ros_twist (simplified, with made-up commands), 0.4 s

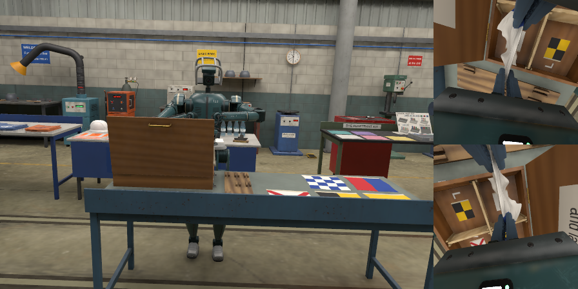R 481 -58 215, 25 14 -96, 97 -1 26, 4. L 486 40 219, 26 -15 -95, -96 1 -26, 6. Base. Camera 2497 73 663, -98 0 -20, 0 100 3

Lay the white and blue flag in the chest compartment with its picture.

right_twist: {linear: {x: 0.000, y: 0.000, z: 0.000}, angular: {x: 0.00, y: 0.00, z: 0.00}}
right_gripper: {position: 0.006}
left_twist: {linear: {x: 0.000, y: 0.000, z: 0.000}, angular: {x: 0.00, y: 0.00, z: 0.00}}
left_gripper: {position: 0.006}
cmd_vel: {linear: {x: 0.000, y: -0.047}, angular: {z: 0.000}}
